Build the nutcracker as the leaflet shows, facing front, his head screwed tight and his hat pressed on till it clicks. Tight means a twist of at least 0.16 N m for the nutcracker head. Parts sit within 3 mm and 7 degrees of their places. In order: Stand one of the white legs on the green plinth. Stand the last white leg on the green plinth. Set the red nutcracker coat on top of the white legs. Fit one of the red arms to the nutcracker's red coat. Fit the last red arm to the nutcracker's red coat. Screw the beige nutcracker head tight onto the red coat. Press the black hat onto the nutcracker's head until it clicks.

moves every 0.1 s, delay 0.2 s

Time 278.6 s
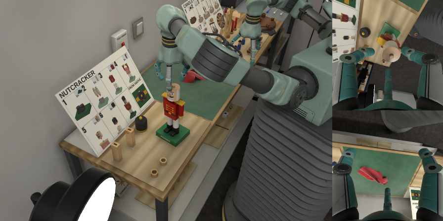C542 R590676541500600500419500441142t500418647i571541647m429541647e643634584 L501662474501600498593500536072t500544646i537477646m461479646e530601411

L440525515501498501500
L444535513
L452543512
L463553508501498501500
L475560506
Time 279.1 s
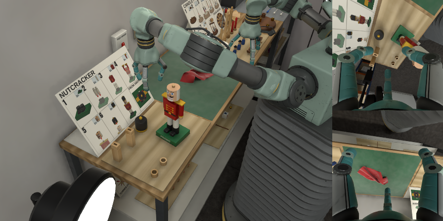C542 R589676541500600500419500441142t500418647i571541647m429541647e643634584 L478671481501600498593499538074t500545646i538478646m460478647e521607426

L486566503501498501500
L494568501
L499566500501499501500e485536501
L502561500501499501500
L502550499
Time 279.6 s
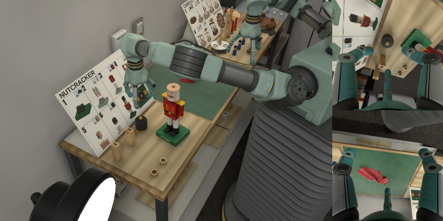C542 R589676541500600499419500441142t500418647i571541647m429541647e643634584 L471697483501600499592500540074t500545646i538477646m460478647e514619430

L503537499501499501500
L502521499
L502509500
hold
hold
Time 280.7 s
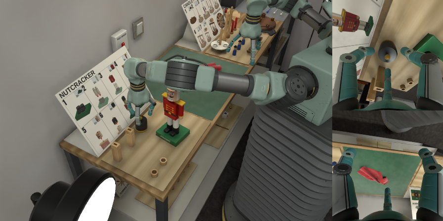C542 R589676541500600499419500441142t500418647i571541647m429541647e643634584 L471719482500600500591500541065t500541647i535480647m465480647e510630431

Lt500495500i495502500m505503500
Lt500495500i495503500m505503500
Lt500495500i495503500m505503500
Lt500495500i495503500m505503500
Lt500495499i494504498m506504498
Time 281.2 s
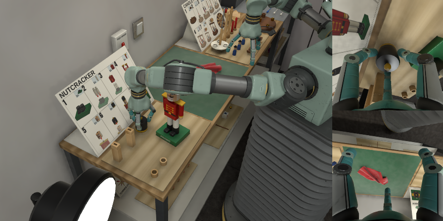C542 R589676541500600499419500441142t500418647i571541647m429541647e643634584 L471724482500600500591500541050t500533647i529483647m471483647e510632432

Lt500486495i482511492m518511492
Lt500477490i471517485m529517485
Lt500475489i469518483m531518483
hold
L502493500
L502485500
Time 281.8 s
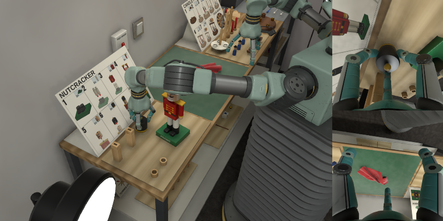C542 R589676541500600499419500441142t500418647i571541647m429541647e643634584 L471724482500600500591500541047t500531646i527484646m473484646e510633432

L501471500
L501455500
L501441500e508476496
L502431500500499500500e510472496
L502426500e511470499
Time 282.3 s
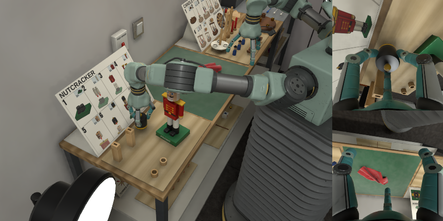C542 R589676541501600499419500441142t500418647i571541647m429541647e643634584 L471716482500600501591500541047t500531646i527484646m473484646e511627430

L502424499e512468502
L502424499
L502424499499499500500
L506424499
L513425497
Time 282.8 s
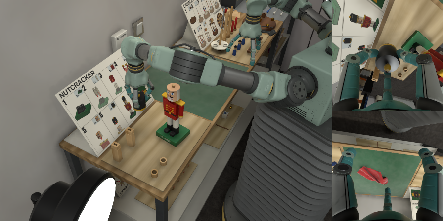C542 R589676541500600499419500441142t500418647i571541647m429541647e643634584 L471688482500600501591500541047t500531646i527484646m473484646e517614428

L524430494
L538438491
L551449487e523476474
L560460484500499500500e523482465
L565472483
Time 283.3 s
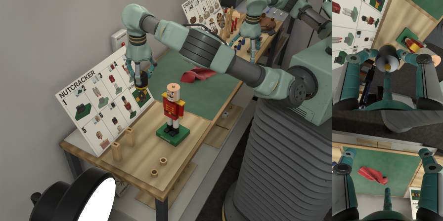C542 R589676541501600499419500441142t500418647i571541647m429541647e643634584 L478661481500600501591500542047t500531646i527484646m473484646e526601424

L566484483
L558496486499499499500
L542508490
L525512494
L511510498
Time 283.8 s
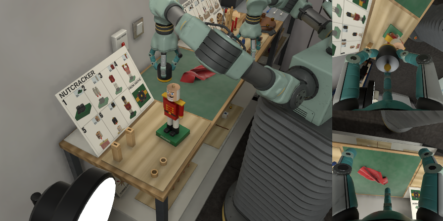C542 R590676541500600499419500441142t500418647i571541647m429541647e643634584 L502652474499600501590500543047t500531646i527484646m473484646e533598409

hold
hold
hold
L503498499
L503499499
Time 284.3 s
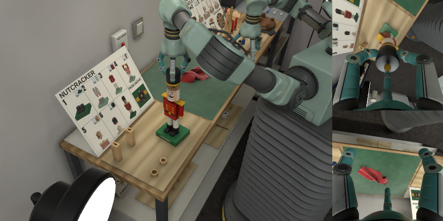C542 R589676541501600499419500441142t500418647i571541647m429541647e643634584 L505656473500600500590500543047t500531646i527484646m473484646e532600408

L503501499
L503504499501500501500
L503507499
L503508499
L502509499
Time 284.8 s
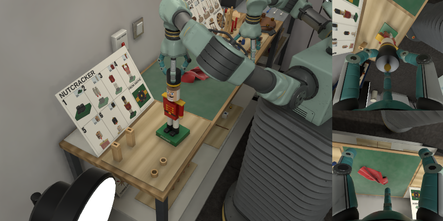C542 R589676541500600499419500441142t500418647i571541647m429541647e643634584 L506657473500600500590500543047t500531646i527484646m473484646e532601407

L502509499
L502508500
L502507500
L502506500
L502507499
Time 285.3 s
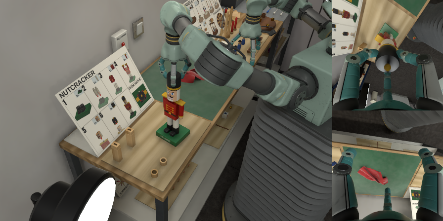C542 R589676541500600499419500441142t500418647i571541647m429541647e643634584 L506661473500600501590500543047t500531646i527484646m473484646e531603406

L502507499
Li469517483m530518483
L501503499
L501500499
L501497499
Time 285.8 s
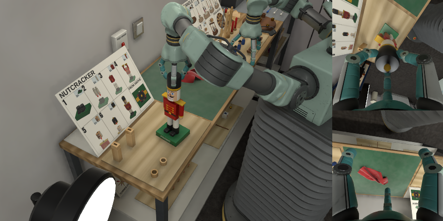C542 R590676541500600499419500441142t500418647i571541647m429541647e642634584 L506661473499600501590500543046t500530646i527484646m473484646e531603406

L502494499
hold
hold
hold
hold
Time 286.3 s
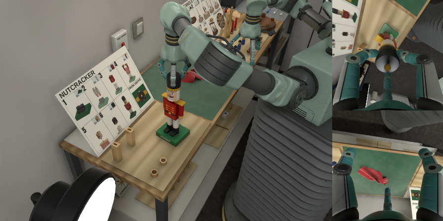C542 R589676541501600499419500441142t500418647i571541647m429541647e643634584 L506660473500600501590500543046t500530646i527484646m473484646e531603406

hold
hold
L500497499500501500500
L500498499500502500500
L500499499
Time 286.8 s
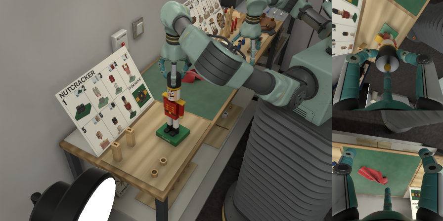C542 R589676541500600499419500441142t500418647i571541647m429541647e643634584 L506660473500600501590500543046t500530646i527484646m473484646e531602406

L501501499
L501500499500501500500
hold
L502498500
hold
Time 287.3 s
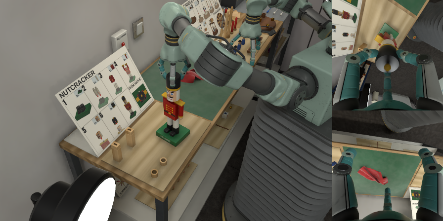C542 R589676541500600499419500441142t500418647i571541647m429541647e643634584 L505661472500600501591500541046t500530646i527484646m473484646e531603406

hold
Lt500488496i483509494m517509494
L502497499t500500499i499500500m501500500
L502496499t500501500i501499500m499499500
L502495499t500502500i502499500m498499500
L502488500t500503500i503499500m498499500
L502480499t500508500i507497500m494497500
L501468494t500511500i509495500m491495500e509488502
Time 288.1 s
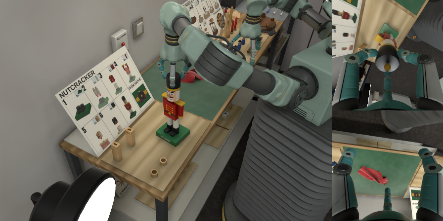C542 R589676541500600499419500441142t500418647i571541647m429541647e643634584 L505660472500600501591500541052t500533646i530482647m470482647e531602406

L501460485
L501463466
L500473448i502499500
L500483434
L500490428
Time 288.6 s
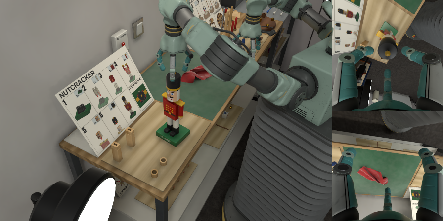C542 R589676541500600499419500441142t500418647i571541647m429541647e643634584 L505648467500600501591500541073t500545646i538477647m462478647e537598401

L500494428
L500498433
L501502446
L502505462
L501505478
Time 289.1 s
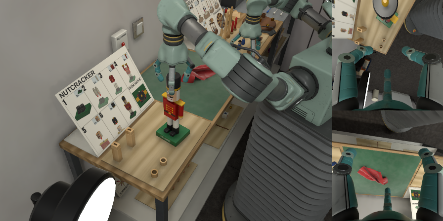C542 R589676541500600499419500441142t500418647i571541647m429541647e643634584 L504645440500600502591499541074t500545646i539477647m461477647e548602385

L501503489
hold
hold
hold
hold
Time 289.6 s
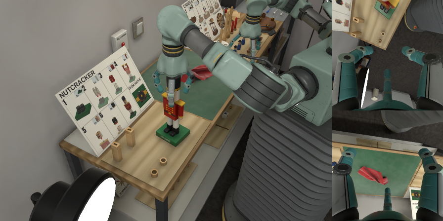C542 R589676541500600499419500441142t500418647i571541647m429541647e643634584 L503647432500600501591499541074t500545646i539477647m461477647e551603382

hold
L502499500
hold
hold
hold
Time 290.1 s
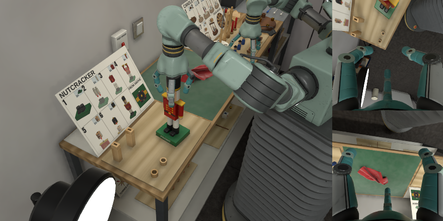C542 R589676541500600499419500441142t500418647i571541647m429541647e643634584 L503647432500600501591500541074t500545646i539477647m461477647e551603382

hold
hold
hold
hold
hold
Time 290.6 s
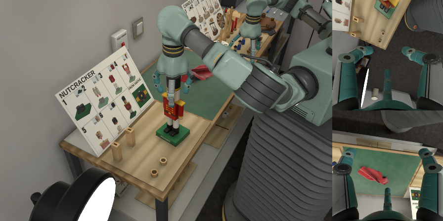C542 R589676541500600499419500441142t500418647i571541647m429541647e643634584 L503647432500600501591500541074t500545646i539477647m461477647e551603382

done
